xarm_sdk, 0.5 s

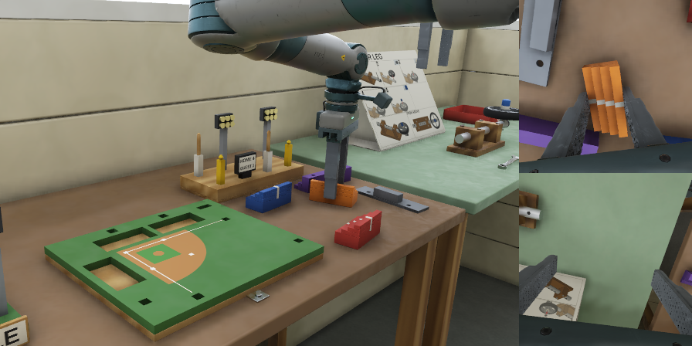R 472 -501 266, 0 0 -100, 0 100 0, 128. L 489 -90 26, 0 0 -100, -26 97 0, 43. Base. Camera -19 803 367, 59 -75 -29, -78 -63 4
right.set_servo_cartesian([471.8, -500.9, 266.1, 179.9, -0.1, 180.0])
right.set_gripper_position(850)
left.set_servo_cartesian([488.5, -90.1, 26.5, 180.0, 0.1, -165.1])
left.set_gripper_position(288)
base.move(0.0, 0.0, 0.0)

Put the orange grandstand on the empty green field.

right.set_servo_cartesian([471.8, -500.8, 266.1, 180.0, 0.0, 180.0])
left.set_servo_cartesian([490.8, -41.3, 81.7, 180.0, 0.1, -166.9])
left.set_gripper_position(222)
